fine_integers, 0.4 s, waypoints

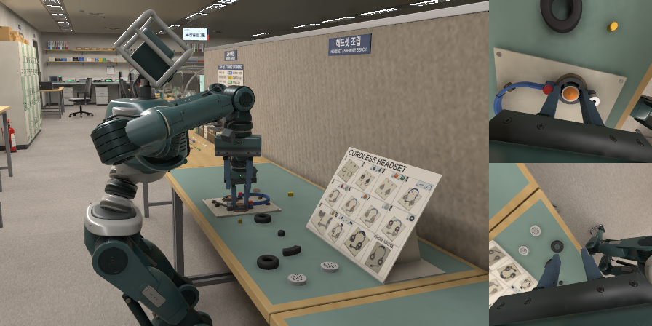R 198 -452 239, 0 0 -100, -94 35 0, 39. L 358 38 37, 0 -1 -100, -100 -1 0, 37. Base. Camera -121 -1472 517, 30 93 -21, 95 -31 0
19788,-45186,23920,-17936,25769,0,3918,35785,3816,3666,22219,-22104,74,3742,0,0,0

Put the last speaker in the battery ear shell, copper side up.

19789,-45185,23919,-17939,25769,5,3918,36674,5190,7347,22538,-21837,44,4759,10,-9,0
